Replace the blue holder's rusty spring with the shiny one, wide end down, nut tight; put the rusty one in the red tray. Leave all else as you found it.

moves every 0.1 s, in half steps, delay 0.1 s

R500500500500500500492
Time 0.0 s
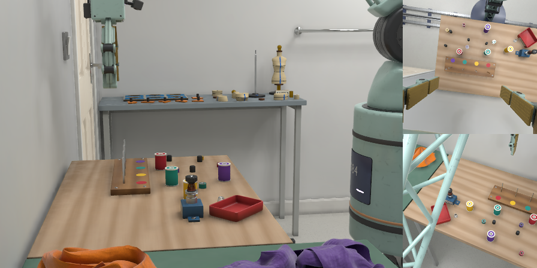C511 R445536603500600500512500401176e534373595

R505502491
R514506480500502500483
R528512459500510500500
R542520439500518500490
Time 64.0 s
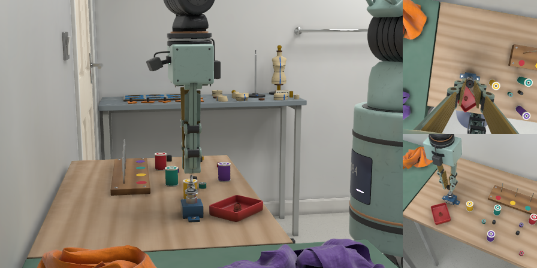C511 R498569529500600500485500599024e539375547

R500508500
R500510498
R500512500
R498512500
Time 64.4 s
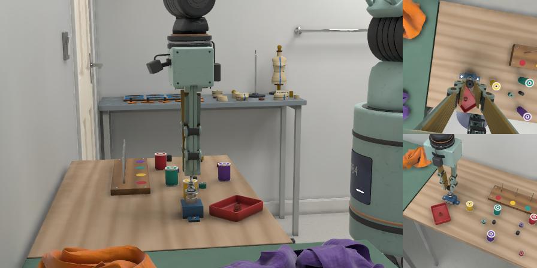C511 R498570529500600500485500599024e538376547

R498512500
R498512500
R498510500
hold
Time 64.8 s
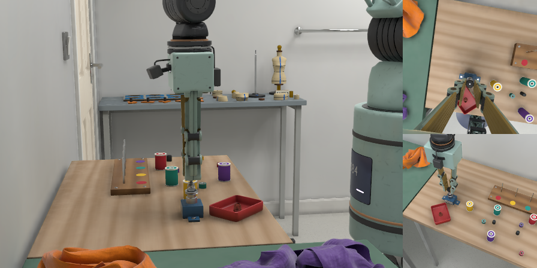C511 R498573529500600501485500599025e536378546

R498500500
hold
hold
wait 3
R498500500498534500500
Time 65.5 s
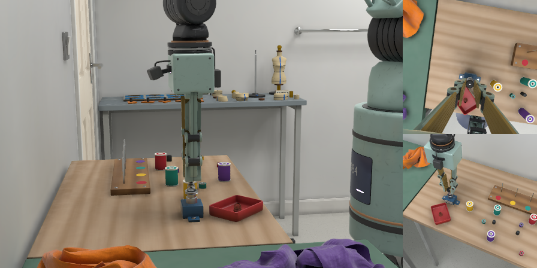C511 R498573529500600501485500599024e536378546

R498502500498570500500
R498502500500582500500
R498502500502582502500
R498502500500582502500
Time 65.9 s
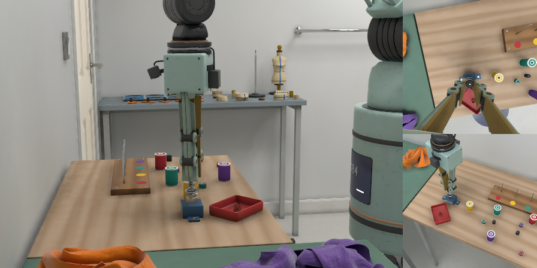C511 R498573529501600500526500597024e535378546

R498502502500582500500
R498502502500582500500
R498502502500582500500
R498502502502582502500
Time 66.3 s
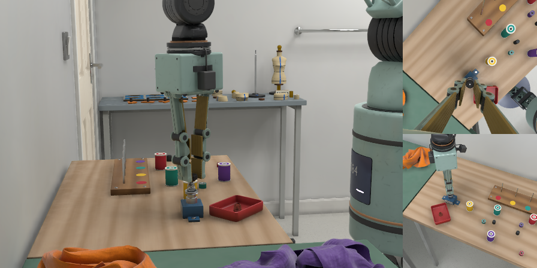C511 R498573529501600500578500563024e535378546

R498502502500582500500
R500502502500582500500
R500502502500582500500
R500502502502582500500
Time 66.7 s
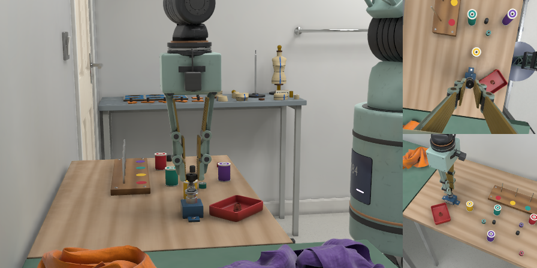C511 R498573529500600499600500506024e535378546

R500502502502582500500
R500502502500582500500
R500502502500582500500
R500502502500582500500
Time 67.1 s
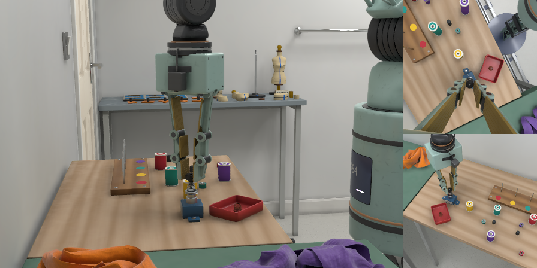C511 R498573529500600500584500446024e536378546

R500502502500582500500
R500502502500582500500
R500500502500582498500
R502500502500582498500
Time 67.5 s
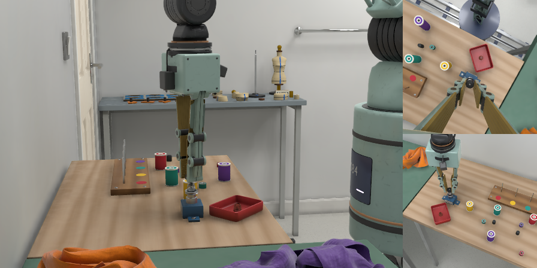C511 R498573529499600500536500407024e536378546

R502500502500582500500
R502500500500582500500
R502500500500582500500
R502500500500582498500
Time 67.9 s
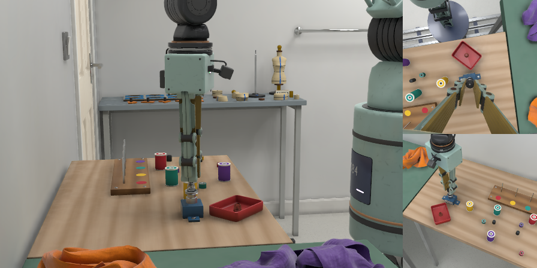C511 R498573529499600500474500403024e536378546

R502500500500580498500
R500500500500580498500
R500500500500582500500
R500500500500582500500
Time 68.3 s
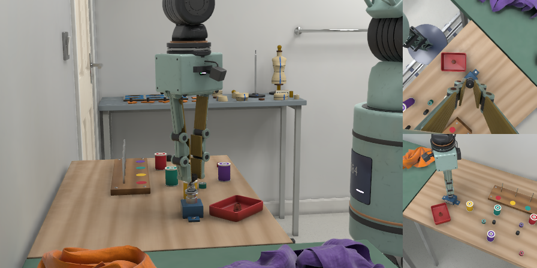C511 R498573529500600500423500437024e535378546

R500500500500580500500
R500500498500580500500
R500500498500580500500
R500500498500580500500
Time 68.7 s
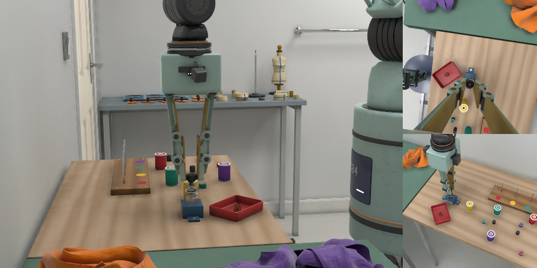C511 R498573529500600500400500495024e535378546

R500500500498580500500
R500500500500580500500
R498500500500574500500
R500500498500560502500
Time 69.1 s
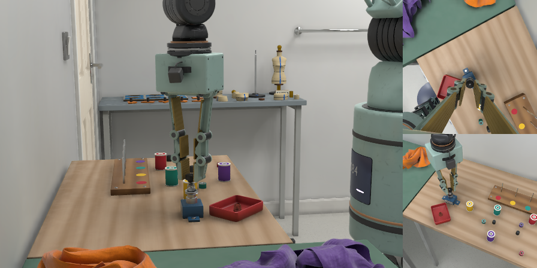C511 R498573529500600500416500554024e535378546

R498500498500538502510
R498500500500512500500
R498500500500484500500
R498500500500452500500
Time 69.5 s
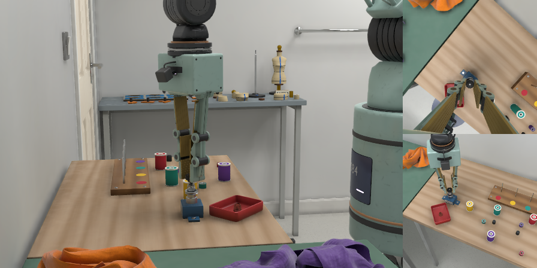C511 R498573529500600500436500577025e535378546

R500500500500428500500
R500500500500420500500
R502500500500422500500
R500500500500422500500
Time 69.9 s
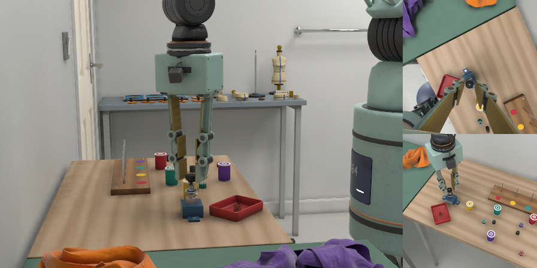C511 R498573529500600500408500539035e535378546

R500500500500422500500
R500500500500422500500
R500500500500422500500
R500500500500422500500
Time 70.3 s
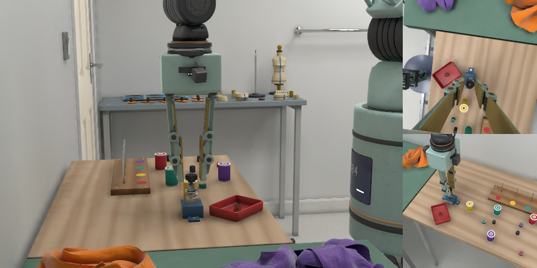C511 R498573529500600500402500480035e535378546

R500500500500422500500
R500500500500422500500
R500500500500422500500
R500500500500422500500
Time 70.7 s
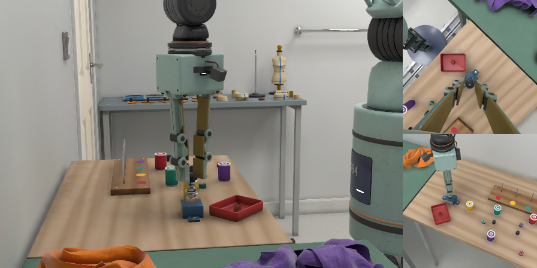C511 R498573529500600500431500427035e536378546

R500500500500422500500
R500500500500422500500
R500500500500424500500
R500500500500424500500
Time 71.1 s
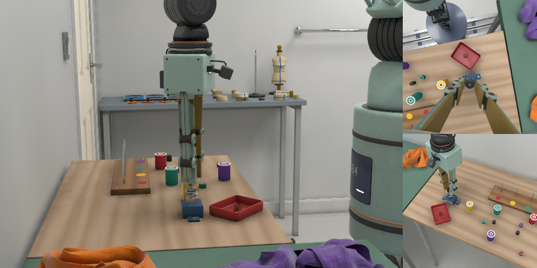C511 R498573529500600500485500401035e536378546

R500500500500422500500
R500500500500422500500
R500500500500422500500
R500500500500422500500
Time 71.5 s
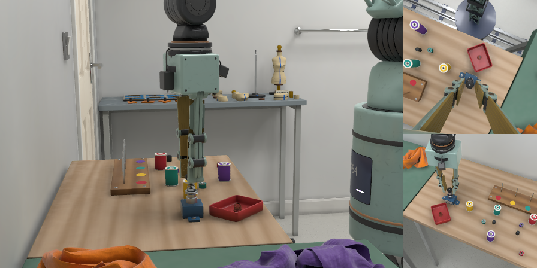C511 R498573529500600500544500410035e535378546

R500500500500422500500
R500500500502422500500
R498500500502422500500
R500500500500422500500
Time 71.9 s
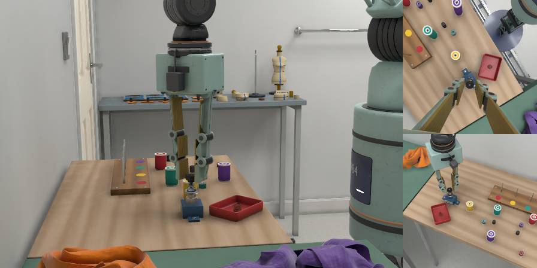C511 R498573529500600500587500451035e535378546

R500500500500422500500
R500500500500422500500
R500500500500422500500
R500500500500422500500
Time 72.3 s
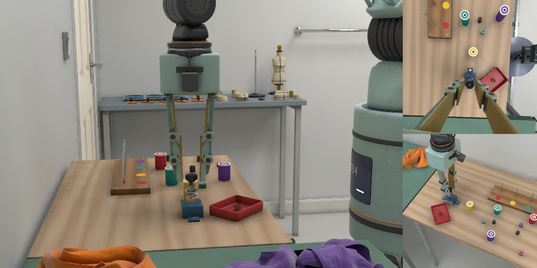C511 R498573529500600500599500510035e535378546

R500498500500424500500
R500500500500422500500
R500500500500422500500
R500500500500422500500
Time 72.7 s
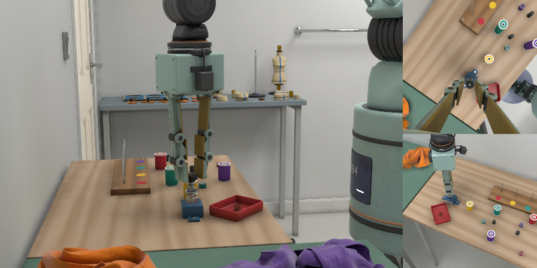C511 R498573529500600500576500565035e536378546

R500500500500422500500
R500500500500426500500
R500500500500440500500
R500500500500456500500
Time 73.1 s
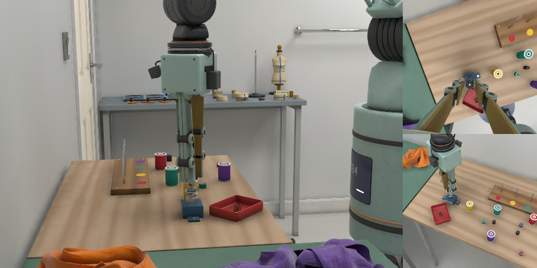C511 R498573529500600500527500596035e536378546

R500500500500478500500
R500500500500494500500
hold
R498500500500500500486
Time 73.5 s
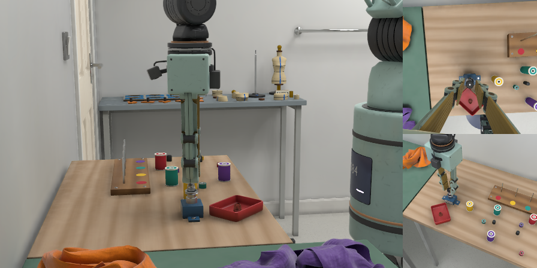C511 R498573529500600500506500600035e536378546

hold
R500500500
hold
hold
hold
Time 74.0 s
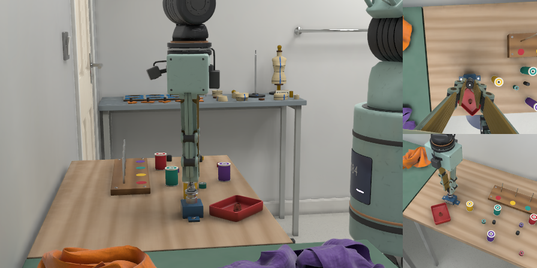C511 R498573529500600500506500600024e536378546

R500500500500534500500
R500500500500568500500
R500500500500580500500
R502500500500580500500
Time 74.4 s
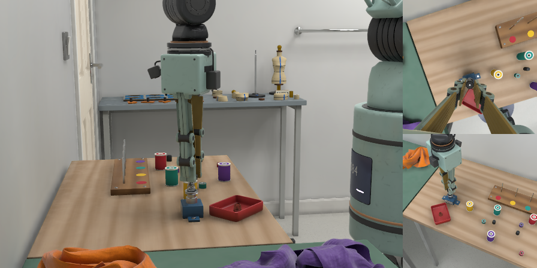C511 R498573529500600500538500592024e535378546

R500500500500578500500
R500500500500578500500
R500500500500578500500
R500500500500578500500
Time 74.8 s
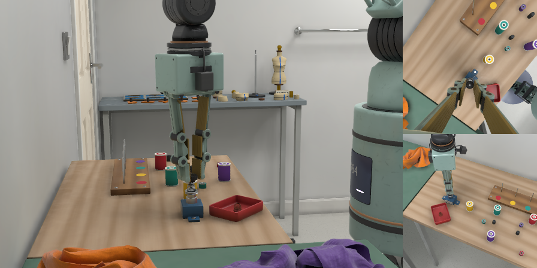C511 R498573529500600500585500553024e535378546

R500500500500578500500
R500500500498578500500
R500500500500578500500
R500500500500580500500
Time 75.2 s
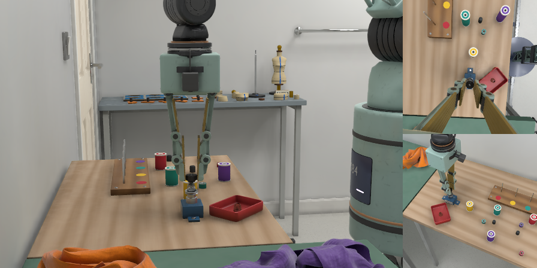C511 R498573529500600500600500496024e535378546

R500500498500580500500
R500500498500578500500
R498500500500578500500
R498500500500578500500
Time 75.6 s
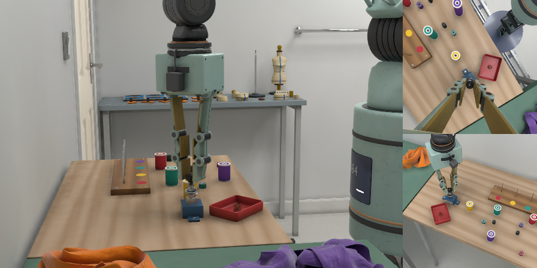C511 R498573529500600501579500439024e535378546

R498500500498578500500
R498500500500580502500
R498500500500580502500
R498500500500578500500
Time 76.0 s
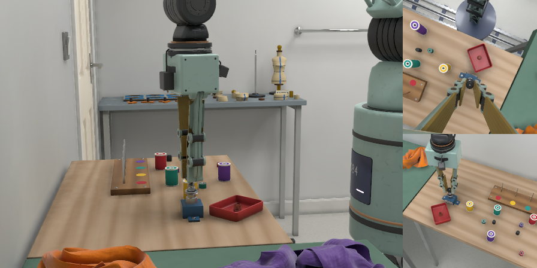C511 R498573529500600500530500404024e535378546

R498500500500578500500
R498500500500580500500
R498500500500580502500
R498500500500578500500
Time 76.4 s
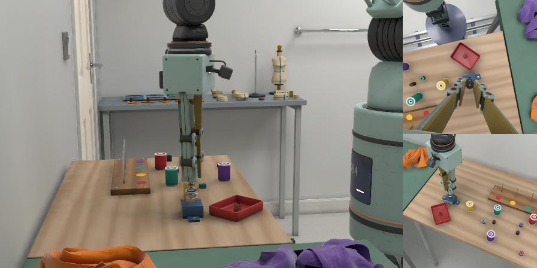C511 R498573529500600500469500405024e535378546

R498500500500578500500
R498500502500580500500
R498500502502578502500
R498500502500578502500
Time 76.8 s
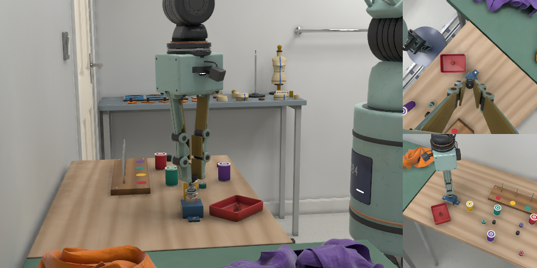C511 R498574529500600500420500440024e535378546

R498500502500578500500
R498500502500580500500
R500500502502580500500
R500500502500578500500
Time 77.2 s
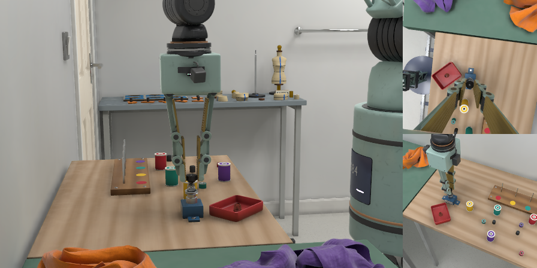C511 R498574529500600500400500496024e535378546

R500500502500578500500
R500500502502580500500
R500500502502578500500
R500500502500566500500
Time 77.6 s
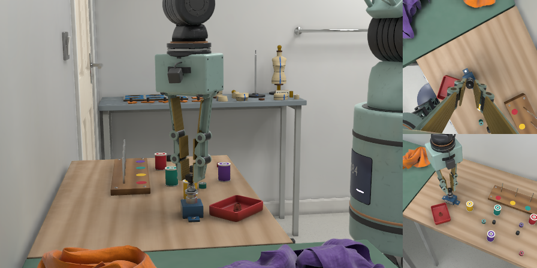C511 R498574529500600500416500554024e535378546

R500500502500550500511
R500500502502526500500
R500500502500500500500
R500500500500468500500
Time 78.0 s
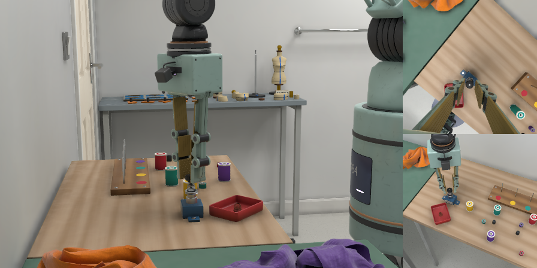C511 R498574529500600500436500576035e535378546

R500500500500438500500
R500500498500424500500
R500500500500422500500
R500500500500422500500
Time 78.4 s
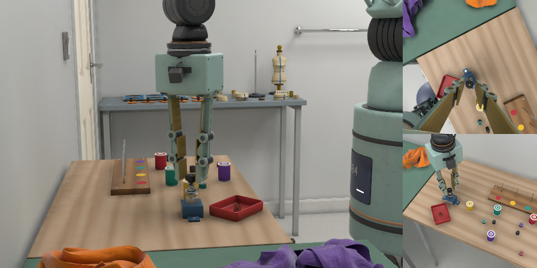C511 R498574529500600500408500539035e535378546

R500500500500422500500
R500500500500422500500
R500500500500422500500
R500500500500422500500
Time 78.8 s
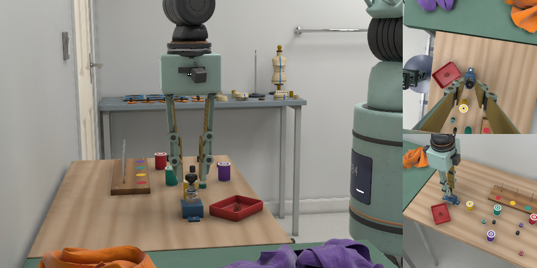C511 R498574529500600500402500479035e535378546

R500500500500422500500
R500500500500422500500
R500500500500422500500
R500500500500424500500
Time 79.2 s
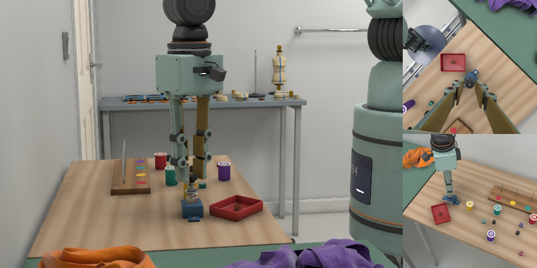C511 R498574529500600500432500427035e535378546

R500500500500424500500
R500500500500422500500
R500500500500422500500
R500500500500422500500
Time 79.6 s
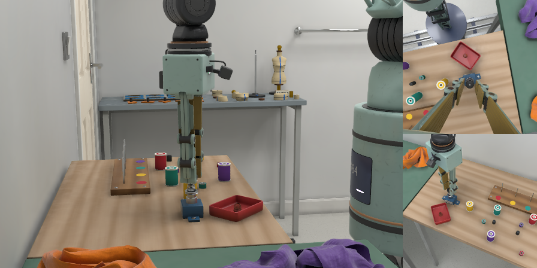C511 R498574529500600500485500401035e535378546

R500500500500422500500
R500500500500422500500
R500500500500422500500
R500500500500422500500
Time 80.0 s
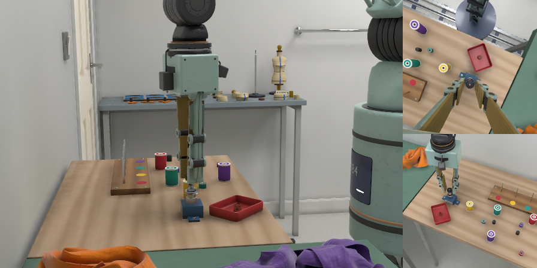C511 R498574529500600500544500410035e535378546

R500500500500422500500
R500500500500422500500
R500500500500422500500
R500500500500422500500
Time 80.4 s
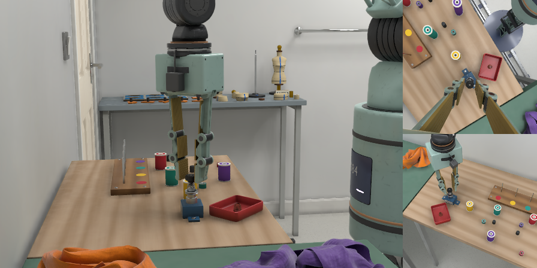C511 R498574529500600500587500452035e535378546

R500500500500422500500
R500500500500424500500
R500500500500424500500
R500500500500422500500
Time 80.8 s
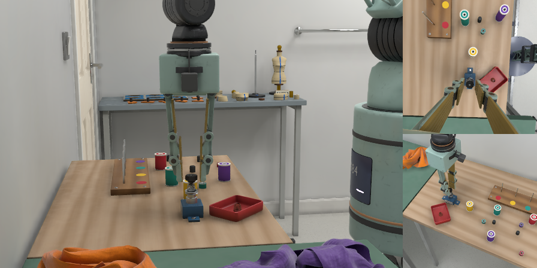C511 R498574529500600500600500509035e535378546

R500500500500422500500
R500500500500422500500
R500500500500422500500
R500500500500422500500
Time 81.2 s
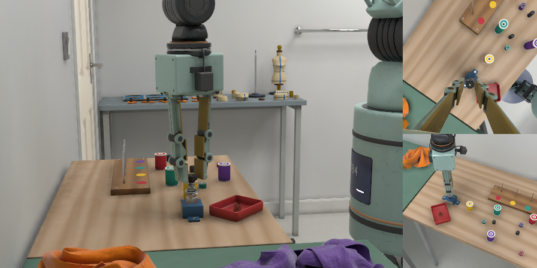C511 R498574529500600500576500565035e535378546

R500500500500422500500
R500500500500422500500
R500500500500432500500
R500500500500448500500
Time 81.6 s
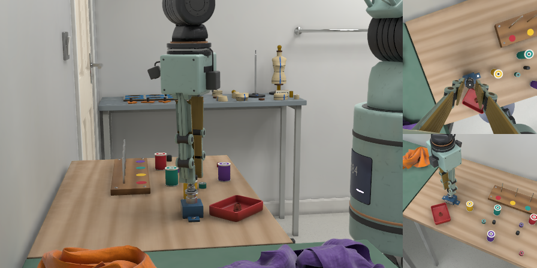C511 R498574529500600500527500596035e535378545

R500500502500466500500
hold
R500500500
R500500498500502500485
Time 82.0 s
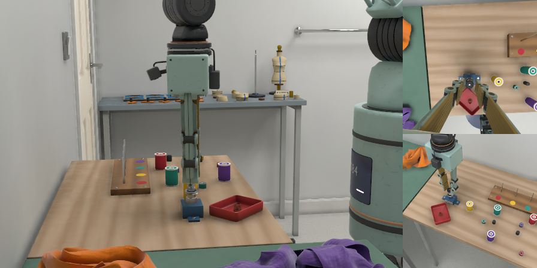C511 R498574529500600500506500600035e535378546

hold
hold
hold
hold
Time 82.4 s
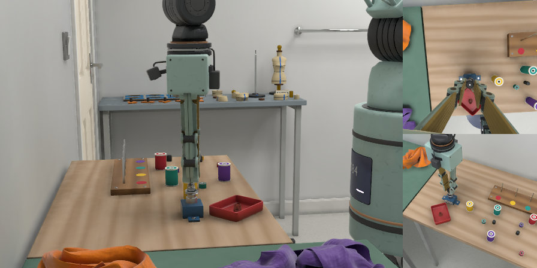C511 R498574529500600500507500600025e535378545

hold
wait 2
R500500500500534500500
R500500500500568500500
R500500500500578500500
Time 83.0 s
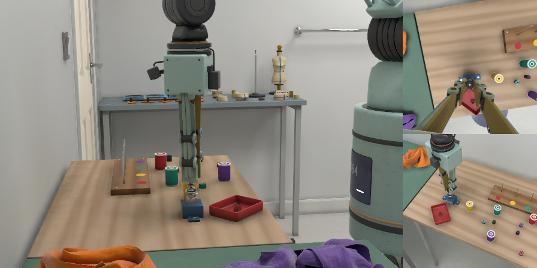C511 R498574529500600500525500597024e535378545

R500500500500578500500
R500500500500578500500
R500500500500578500500
R500500500500578502500
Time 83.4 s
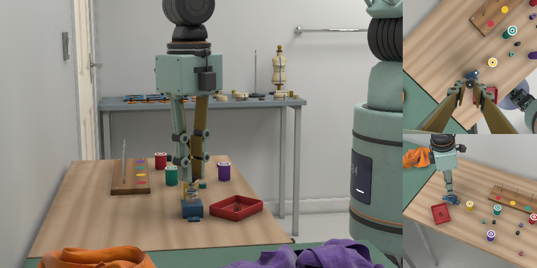C511 R498574529500600500575500566024e535378546

R500500500500578502500
R500500500500578500500
R500500500498580498500
R500500500498580500500
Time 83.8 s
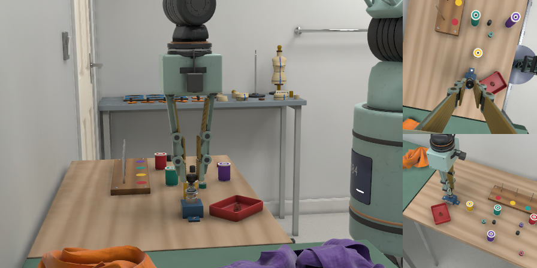C511 R498574529500600500599500511024e535378545

R500500502502580500500
R500500500502578500500
R500500500500578500500
R500500500498580500500
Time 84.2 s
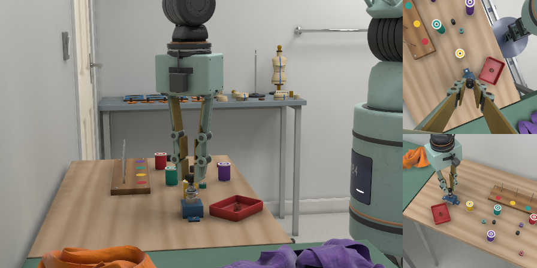C511 R498574529500600500588500452024e535378545

R500500500500580500500
R500500500500580500500
R500500500500580500500
R500500500500578500500
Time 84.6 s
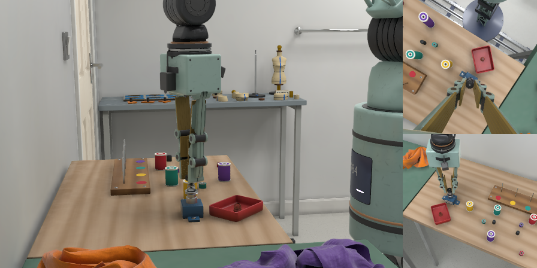C511 R498574529500600500544500410024e535378546

R500500500500578500500
R500500500500578500500
R500500500500578500500
R500500500500580500500
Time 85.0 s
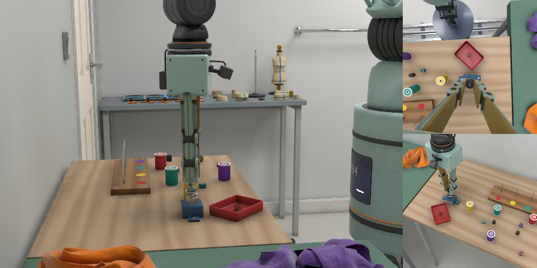C511 R498574529500600500485500401024e535378546

R500500500500580500500
R500500500500578500500
R500500500500578500500
R500500500500578500500
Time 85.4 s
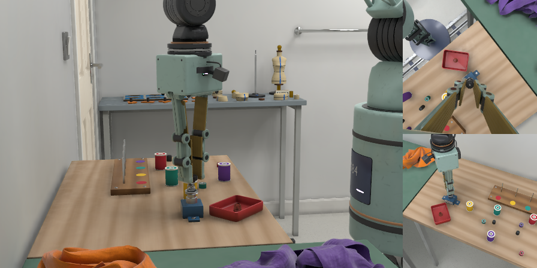C511 R498574529500600500431500428024e535378546

R500500500500578500500
R500500500500578500500
R500500500500578500500
R500500500500578500500
